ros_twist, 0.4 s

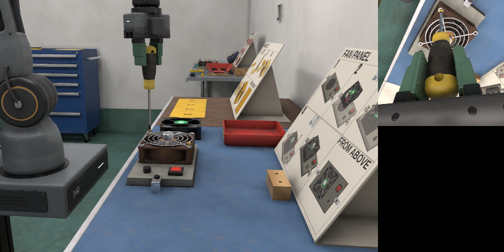R 336 56 233, 1 -2 -100, 72 69 0, 31. Base. Camera 503 -768 288, -8 97 -25, 100 9 1

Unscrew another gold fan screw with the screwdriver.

twist: {linear: {x: 0.000, y: 0.000, z: 0.006}, angular: {x: 0.00, y: 0.00, z: -0.05}}
gripper: {position: 0.022}
cmd_vel: {linear: {x: 0.000, y: 0.000}, angular: {z: 0.000}}
